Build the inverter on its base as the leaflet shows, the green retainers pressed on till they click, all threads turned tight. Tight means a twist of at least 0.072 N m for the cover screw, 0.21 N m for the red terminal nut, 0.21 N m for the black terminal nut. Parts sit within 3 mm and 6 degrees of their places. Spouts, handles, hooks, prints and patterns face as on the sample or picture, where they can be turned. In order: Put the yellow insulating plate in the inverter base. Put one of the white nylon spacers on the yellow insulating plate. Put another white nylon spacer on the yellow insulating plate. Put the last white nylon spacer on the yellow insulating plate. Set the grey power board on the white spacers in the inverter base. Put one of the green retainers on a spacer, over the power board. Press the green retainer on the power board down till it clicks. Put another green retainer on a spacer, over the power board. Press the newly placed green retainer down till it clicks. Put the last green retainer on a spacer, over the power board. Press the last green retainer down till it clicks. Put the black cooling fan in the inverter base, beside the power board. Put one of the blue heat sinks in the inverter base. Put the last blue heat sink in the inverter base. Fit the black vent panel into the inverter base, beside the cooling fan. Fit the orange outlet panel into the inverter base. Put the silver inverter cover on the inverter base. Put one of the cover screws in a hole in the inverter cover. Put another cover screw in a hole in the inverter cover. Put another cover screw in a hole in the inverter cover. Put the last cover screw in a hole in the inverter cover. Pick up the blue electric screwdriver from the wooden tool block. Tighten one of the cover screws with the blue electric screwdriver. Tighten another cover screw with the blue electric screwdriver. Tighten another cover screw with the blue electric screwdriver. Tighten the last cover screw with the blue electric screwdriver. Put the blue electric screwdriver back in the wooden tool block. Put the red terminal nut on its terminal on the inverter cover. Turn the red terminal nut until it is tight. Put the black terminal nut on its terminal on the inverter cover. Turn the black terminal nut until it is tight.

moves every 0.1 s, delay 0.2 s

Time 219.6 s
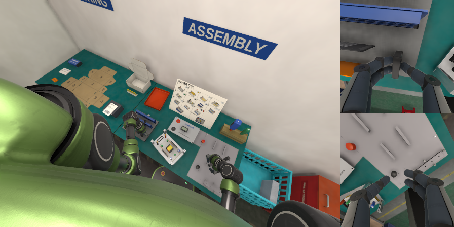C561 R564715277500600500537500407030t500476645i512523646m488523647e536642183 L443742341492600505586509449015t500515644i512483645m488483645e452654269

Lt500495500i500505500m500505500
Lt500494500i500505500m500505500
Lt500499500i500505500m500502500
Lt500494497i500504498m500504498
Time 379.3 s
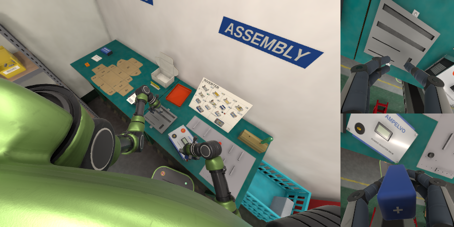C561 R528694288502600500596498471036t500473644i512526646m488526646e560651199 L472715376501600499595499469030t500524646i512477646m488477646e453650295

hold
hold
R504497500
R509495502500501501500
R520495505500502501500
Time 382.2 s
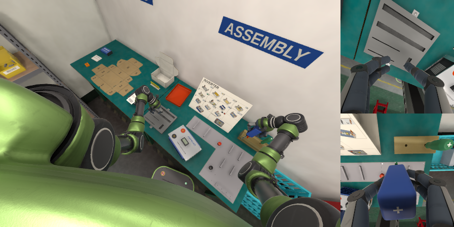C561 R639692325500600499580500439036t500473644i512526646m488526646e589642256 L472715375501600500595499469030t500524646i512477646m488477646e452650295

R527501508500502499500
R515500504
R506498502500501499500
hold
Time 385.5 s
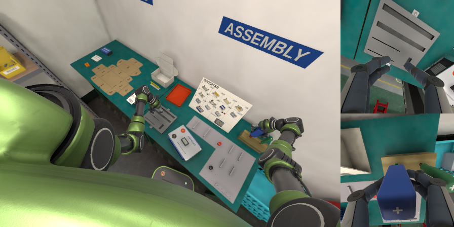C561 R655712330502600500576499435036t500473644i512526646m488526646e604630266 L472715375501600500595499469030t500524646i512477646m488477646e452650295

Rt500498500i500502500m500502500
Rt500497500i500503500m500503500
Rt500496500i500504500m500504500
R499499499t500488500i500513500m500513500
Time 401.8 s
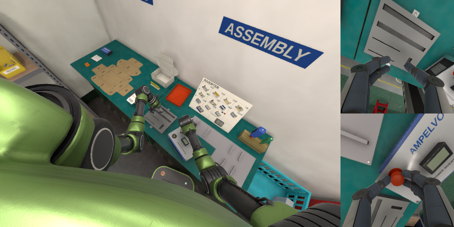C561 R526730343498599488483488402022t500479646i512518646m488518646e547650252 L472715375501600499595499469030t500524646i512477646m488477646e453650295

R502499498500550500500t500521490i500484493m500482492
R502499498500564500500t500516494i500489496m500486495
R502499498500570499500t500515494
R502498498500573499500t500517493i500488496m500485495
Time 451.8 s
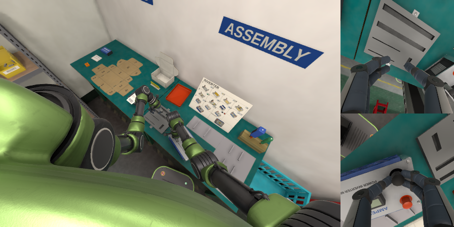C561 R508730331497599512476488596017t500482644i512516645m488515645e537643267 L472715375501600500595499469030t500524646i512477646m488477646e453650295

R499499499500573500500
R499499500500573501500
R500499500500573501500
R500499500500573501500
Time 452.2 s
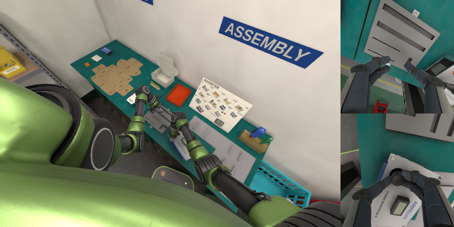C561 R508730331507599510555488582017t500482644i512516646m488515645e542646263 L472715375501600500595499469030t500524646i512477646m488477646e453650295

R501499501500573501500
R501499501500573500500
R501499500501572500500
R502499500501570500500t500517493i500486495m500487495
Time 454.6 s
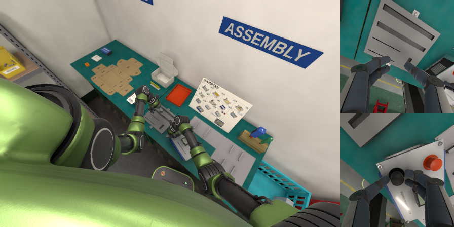C561 R508731331511599505590488542033t500475645i512524647m488524647e545649256 L472715375501600499595499469030t500524646i512477646m488477646e453650295

R501499497499427500500
R501499497499427500500
R501499498499427500500
R502499499500427500500
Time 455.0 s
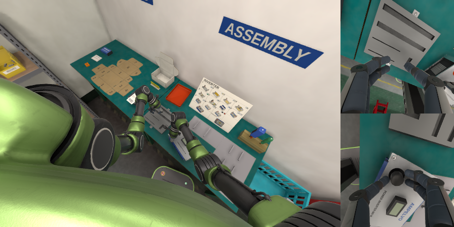C561 R508731331503599512529488595032t500475645i512524647m488524647e541645264 L472715375501600499595499469030t500524646i512477646m488477646e453650295

R502499499500427499500
R502499498500428499500
R501499499500428499500
R501499499500427499500
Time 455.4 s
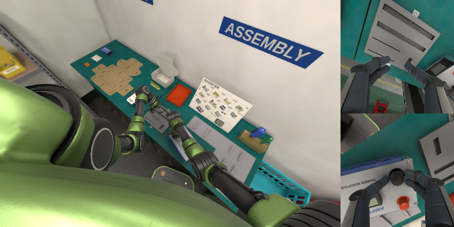C561 R508731331493599510448488585032t500475645i512524647m488524647e537643267 L472715375501600499595499469030t500524646i512477646m488477646e453650295

R501499500500427499500
R501499499500427499500
R501499500500427499500
R501499499500427499500
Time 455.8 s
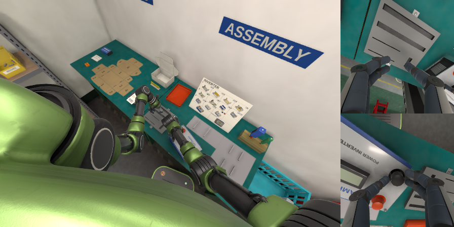C561 R508731332488599502403488519032t500475645i512524647m488524647e536645262 L472715375501600499595499469030t500524646i512477646m488477646e453650295

R501499500501427499500
R500499499501427500500
R500499500501427500500t500505500i500494500m500495500
R500499500501427500500t500510500
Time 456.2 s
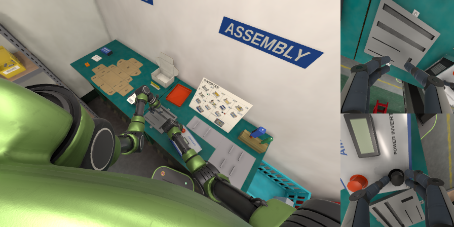C561 R508730332491599492421488440032t500475645i512524647m488524647e539649254 L472715375501600499595499469030t500524646i512477646m488477646e453650295

R500499500501430500500t500504500i500494500m500495500
R500499500502439500500t500499500i500494500m500495500
R500499500502456501500t500502500i500499500m500499500
R500499499501487501500t500510497i500494498m500495498
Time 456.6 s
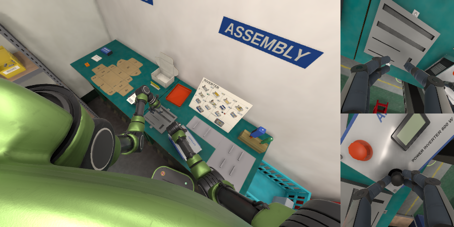C561 R508730332500599487491487401023t500479646i512518647m488519647e544651247 L472715375501600499595499469030t500524646i512477646m488477646e453650295

R501499499500518500500t500519493i500488495m500488495
R502500498500545500500t500523489i500482492m500483493
R502499498500561500500t500522490i500484493
R502499498500570500500i500484493
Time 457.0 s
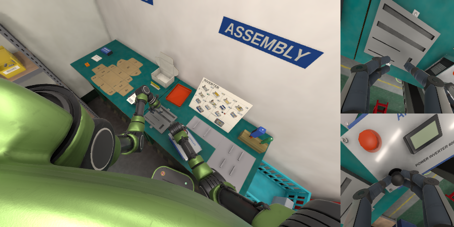C561 R508731332501599488503488401017t500482645i512516646m488516646e545652245 L472715375501600499595499469030t500524646i512477646m488477646e453650295

R502499497500573499500t500522490m500484494
R502499497500574499500
R502498497500574499500
R501499497500574499500
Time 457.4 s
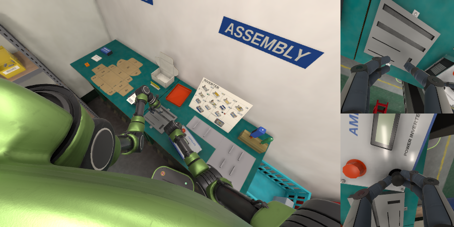C561 R508731332491599491433488427016t500482644i512515646m488516646e542650249 L472715375501600499595499469030t500524646i512477646m488477646e453650295

R501499497500574499500
R501498497499575499500
R500498497499574499500
R500498497499574499500
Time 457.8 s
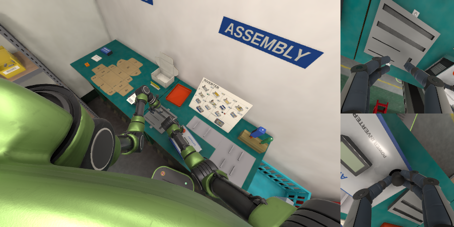C561 R508731331488599501401488501016t500482644i512515646m488516646e537647258 L472715375501600499595499469030t500524646i512477646m488477646e453650295

R500499497499574500500
R499499497499574500500
R499498498499574500500
R499498498499574500500
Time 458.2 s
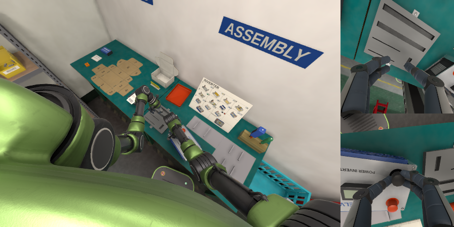C561 R508731331492599510435488575016t500482644i512515646m488516646e536643265 L472715375501600499595499469030t500524646i512477646m488477646e453650295

R499498499499574501500
R499499499499573501500
R499499499499573501500
R500499500500573501500
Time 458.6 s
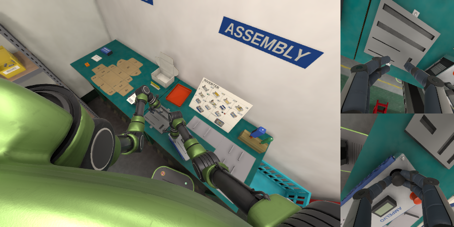C561 R508731331502599512513488598016t500482644i512515646m488516646e538643266 L472715375501600499595499469030t500524646i512477646m488477646e453650295

R500498500500573501500t500518493i500486495m500487495
R500498500500573501500t500517493i500488495m500488495
R500499500500573501500t500519492i500486494m500486494
R501499500501573500500t500521491i500484494m500484494
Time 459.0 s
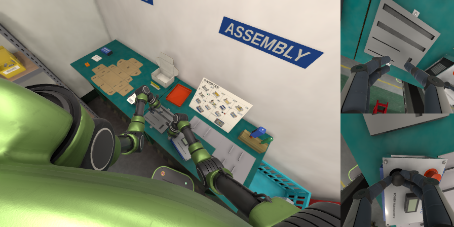C561 R508731331510599506582488556016t500482644i512515646m488516646e543647261 L472715375501600499595499469030t500524646i512477646m488477646e453650295

R501499500501573500500i500484493
R502499500501572500500
R502499500501569500500t500515494i500489496m500489496
R502499500501561500500t500505499i500497499m500497499
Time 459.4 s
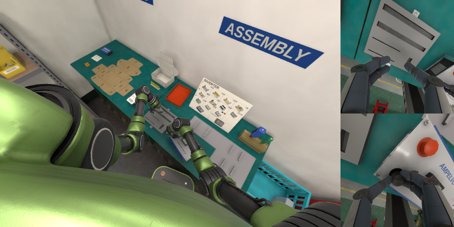C561 R508731332512599496596488476016t500482645i512515646m488516646e546650251 L472715375501600499595499469030t500524646i512477646m488477646e453650295

R502499500502549500500t500499500i500501500m500501500
R501499499502531500500t500498500i500502500m500502500
Rt500497500i500503500m500503500
Rt500496500i500505500m500505500
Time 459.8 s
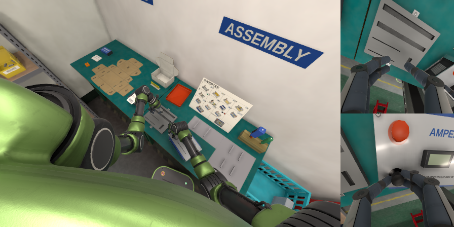C561 R508731332507599490561488421020t500480645i512516646m488517646e547652246 L472715375501600499595499469030t500524646i512477646m488477646e453650295

Rt500495500i500508500m500506500
Rt500497500i500506500
hold
R500499498500491500500i500501500
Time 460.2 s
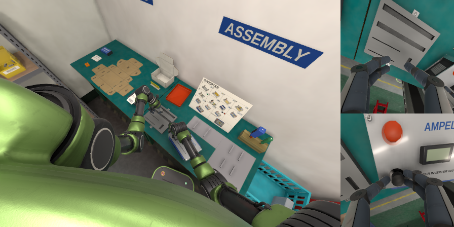C561 R508731332506599491554489417030t500476645i512522646m488523646e547652245 L472715375501600499595499469030t500524646i512477646m488477646e453650295

R500499498500478500500
R501499498500461500500
R501500498500446500500
R500499498500436500500
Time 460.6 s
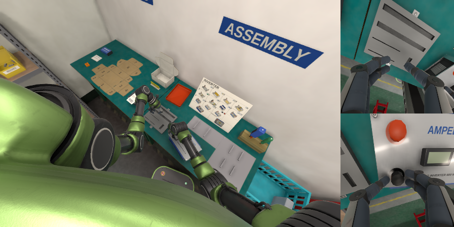C561 R508731332508599492565489425032t500475645i512524646m488524646e547652245 L472715375501600500595499469030t500524646i512477646m488477646e453650295

R499499498500430500500t500499500
R499500498500428501500t500499501
R499500498500427501500
R500500498500427501500t500499501
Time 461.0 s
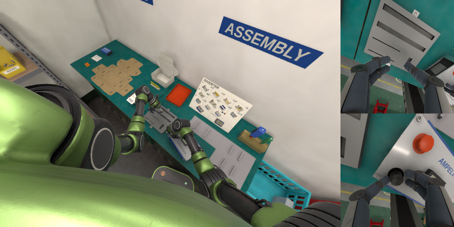C561 R508731331512599499598488487032t500475645i512524646m488524646e546651250 L472715375501600500595499469030t500524646i512477646m488477646e453650295

R501500498499427500500t500498501
R502500497499427500500
R502500497499427499500
R502500497500427499500
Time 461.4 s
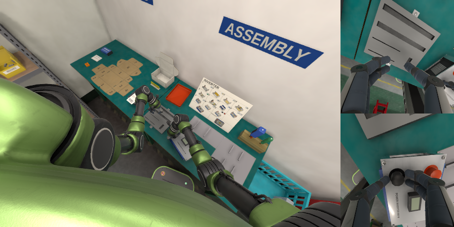C561 R508731331509599508576488564032t500475646i512524646m488524646e544648259 L472715375501600500595499469030t500524646i512477646m488477646e453650295

R502500498500427499500
R503500498500427499500
R503501499500427499500
R503501499500427499500t500498500
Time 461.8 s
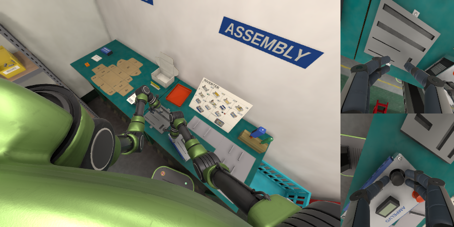C561 R508730331500599512503488599033t500475646i512524646m488524646e539644266 L472715375501600500595499469030t500524646i512477646m488477646e453650295

R503500500500427499500
R503500500501427499500
R502500501501426499500
R502500501502426499500t500499500
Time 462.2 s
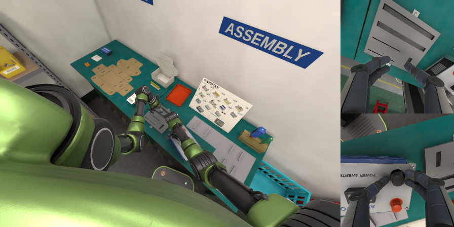C561 R508731331491599507428488569034t500474646i512524646m488524646e536643266 L472715375501600499595499469030t500524646i512477646m488477646e453650295

R501500501502426499500
R501500502502426500500
R500500502501426500500
R500500501501426500500t500500501
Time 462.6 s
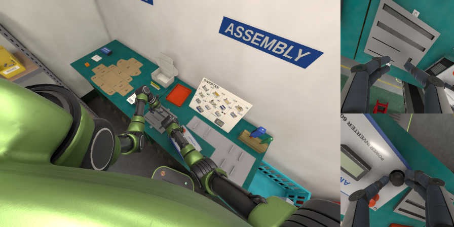C561 R508731331488599498401488492034t500474645i512524646m488524646e537646260 L472715375501600499595499469030t500524646i512477646m488477646e453650295

R500500501502427500500
R500500501502427500500t500508500i500492500m500492500
R499500500502427501500t500503499i500498500m500498500
R498500500502432501500t500510497i500493498m500493498
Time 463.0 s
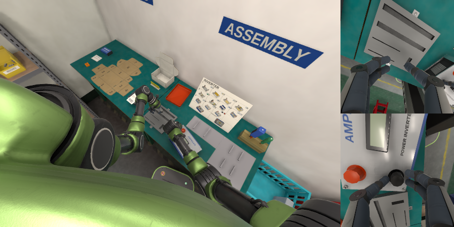C561 R508731332493599489440487421033t500475646i512524646m488524646e541650251 L472715375501600500595499469030t500524646i512477646m488477646e453650295

R499500500502441501500t500517493i500488496m500488496
R500499501t500523490i500483494m500483494
R500499500501496501500i500487495m500486495
R501498499500527500500i500488496m500485495
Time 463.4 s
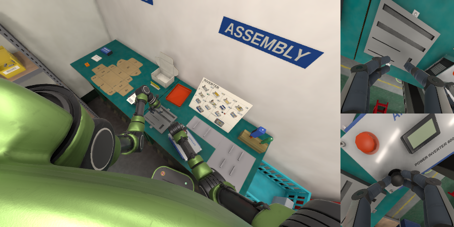C561 R508731332502599488510488401018t500481644i512516645m488517645e545652246 L472715375501600499595499469030t500524646i512477646m488477646e453650295

R501498498500551500500t500519492
R502499498500565500500
R502499498501572500500
R502499498501574499500
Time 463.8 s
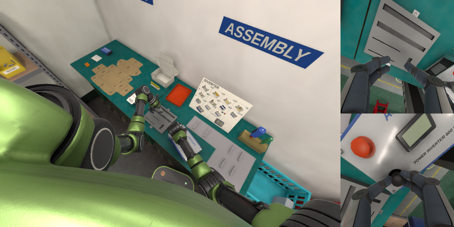C561 R508731332498599488482487402017t500482644i512515645m488516645e545651246 L472715375501600499595499469030t500524646i512477646m488477646e453650295

R501499498501574499500
R501499498500574499500
R501499498500574499500
R501499497499574499500
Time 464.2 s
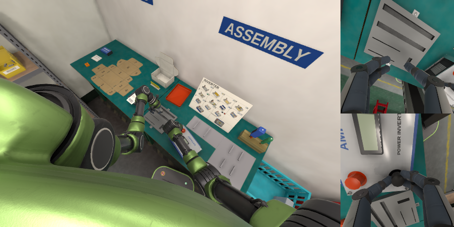C561 R508731332489599494416488448017t500482644i512515645m488517645e540649252 L472715375501600500595499469030t500524646i512477646m488477646e453650295

R501499497499574499500
R500499497499574499500
R500498498499574499500
R500498498499574499500
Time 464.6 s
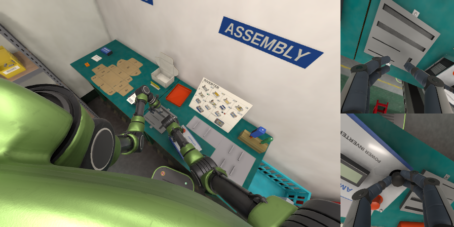C561 R508731331488599504405487528017t500482644i512515645m488517645e536645261 L472715375501600500595499469030t500524646i512477646m488477646e453650295

R500499498499574500500
R500499498499574500500
R500499499499574500500
R500499499499574500500
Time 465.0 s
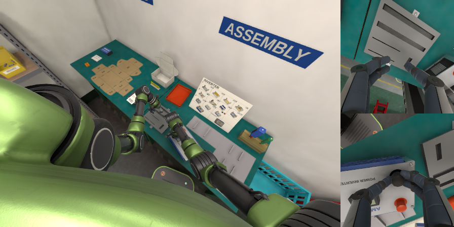C561 R508731331495599511457488590017t500482644i512515645m488517645e536643267 L472715375501600500595499469030t500524646i512477646m488477646e453650295

R500499499499574501500
R500499499500574501500
R500499499500574501500
R500499500500574501500
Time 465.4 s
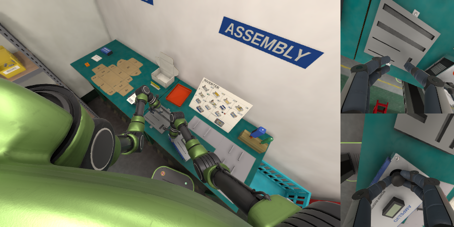C561 R508731331505599511538488592017t500482644i512515645m488517645e540644265 L472715375501600499595499469030t500524646i512477646m488477646e453650295

R501499500500574501500
R501499500500574501500
R501499500500574501500
R501499500500573501500
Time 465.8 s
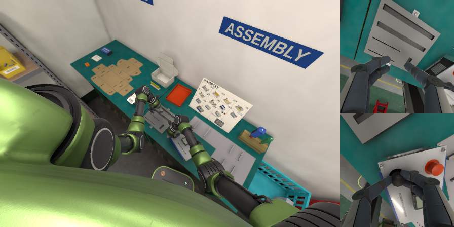C561 R508731331512599504594488532017t500482644i512515645m488517645e544648258 L472715375501600499595499469030t500524646i512477646m488477646e453650295

R502499499501572501500
R502499499501567501500t500511496i500493497m500491497
R501499499502559500500t500501500i500499500m500499500
R501499499501545500500t500499500i500501500m500501500
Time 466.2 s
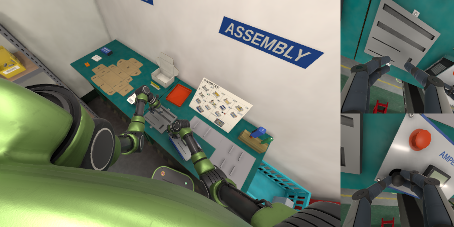C561 R508731332510599494587488452017t500482644i512515645m488516645e547651249 L472715375501600499595499469030t500524646i512477646m488477646e453650295

R500499499501527500500t500498500i500503500m500503500
Rt500497500i500504500m500503500
Rt500498500
hold
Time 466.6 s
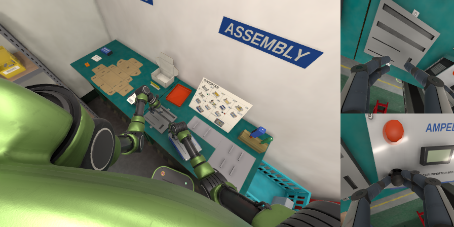C561 R508731332506599490555488417022t500479644i512517645m488519646e547652246 L472715375501600500595499469030t500524646i512477646m488477646e453650295

hold
R501499499501486500500
R501499498500471500500
R501500498500453500500
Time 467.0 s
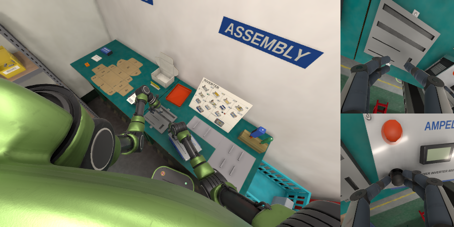C561 R508731332506599490554488417025t500478644i512520645m488520646e547652245 L472715375501600499595499469030t500524646i512477646m488477646e453650295

R500500498500441500500i500502500m500502500
R499500498500433500500
R499500497500429501500m500501500
R500500497500427501500
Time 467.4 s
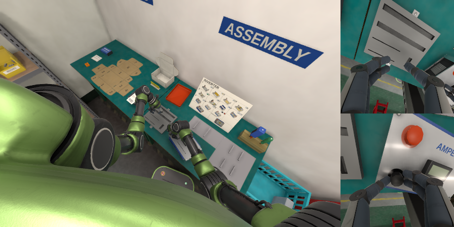C561 R508731332511599495589488456026t500477644i512520645m488521646e547651248 L472715375501600500595499469030t500524646i512477646m488477646e453650295

R500500497500427501500
R501500498500427501500
R501500498500427500500
R501500498499427500500
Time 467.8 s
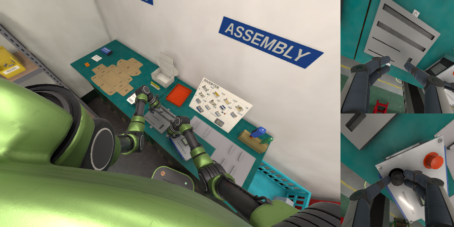C561 R508731331511599505593488536027t500478644i512522645m488522646e545649255 L472715375501600500595499469030t500524646i512477646m488477646e453650295

R502499497499427499500t500499500
R502499497499427499500
R502500498500427500500
R502499499500427500500
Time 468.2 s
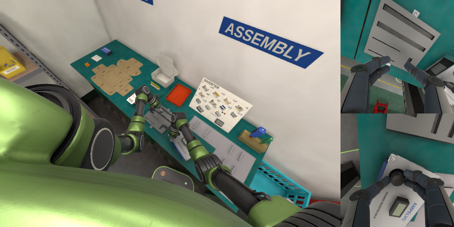C561 R508731331504599511535488593027t500478644i512522645m488522646e541645264 L472715375501600499595499469030t500524646i512477646m488477646e453650295

R502499499500427500500t500499501
R502499499500427499500
R501500499500427499500
R501500500500427499500
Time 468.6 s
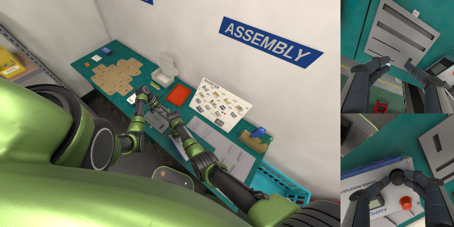C561 R508731331494599511454488588027t500478644i512522645m488522646e537643267 L472715375501600499595499469030t500524646i512477646m488477646e453650295

R501500500500427499500
R501500500500427499500
R501500500501427499500
R501500500501427500500t500499500
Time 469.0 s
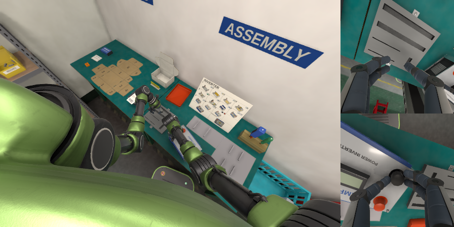C561 R508731332488599502404488525027t500478644i512522645m488522646e536644263 L472715375501600499595499469030t500524646i512477646m488477646e453650295

R500500500501427500500
R500500500501427500500
R499500500501427500500t500500502i500499501m500499501
R499500500501428500500t500507502i500497501m500497501
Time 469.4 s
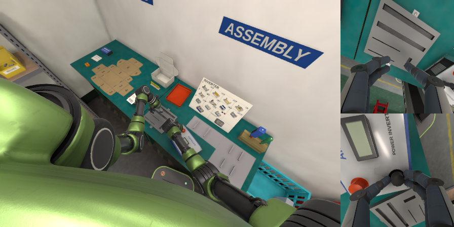C561 R508731332491599493417488445027t500478644i512522645m488522646e539648255 L472715375501600500595499469030t500524646i512477646m488477646e453650295

R499500500501430501500t500502501m500496501
R499501499501437501500t500497500i500496500m500495500
R499501499501447501500i500495500m500495500
R499501499501474501500t500503499i500499499m500498499
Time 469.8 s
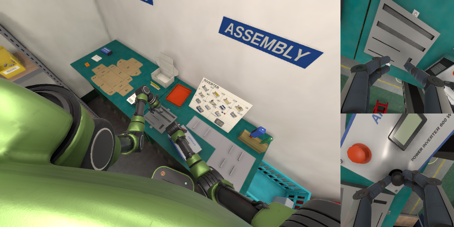C561 R508731332499599488484488402022t500480645i512519646m488519647e543651248 L472715375501600500595499469030t500524646i512477646m488477646e453650295

R500500499500505501500t500513497i500494498m500492497
R501500499500535501500t500521493i500487495m500486494
R501500498500555501500t500521491i500485494m500483493
R501500498500566501500t500521491i500485494m500482492
